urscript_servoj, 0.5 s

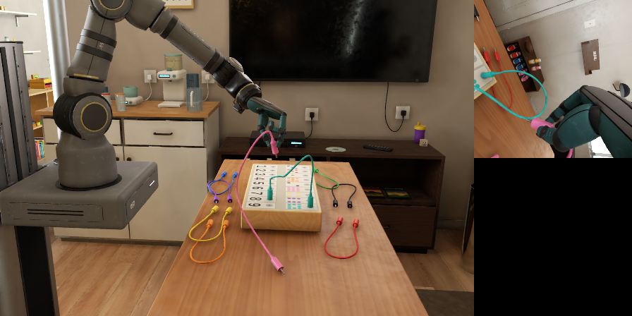R joints -51 12 -29 118 -67 43 69, 493 44 231, 6 -53 -85, 99 -9 13, 0, tips 17 30 103, 13 48 106, 5 38 52. Torso joints 578. Base. Camera 503 -956 465, -9 96 -26, 100 10 0
servoj([-0.8982, 0.2074, -0.5130, 2.0594, -1.1644, 0.7447, 1.2045])
rq_move(254)
set_thumb([0.017, 0.030, 0.103])
set_index([0.013, 0.048, 0.106])
set_middle([0.005, 0.038, 0.052])
set_torso([0.578])
set_base([0.000, 0.000, 0.0000])

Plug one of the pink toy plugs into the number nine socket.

servoj([-0.9077, 0.6278, -0.3879, 1.8251, -0.9426, 0.8634, 1.2292])
rq_move(255)
set_thumb([0.018, 0.058, 0.089])
set_index([0.019, 0.018, 0.089])
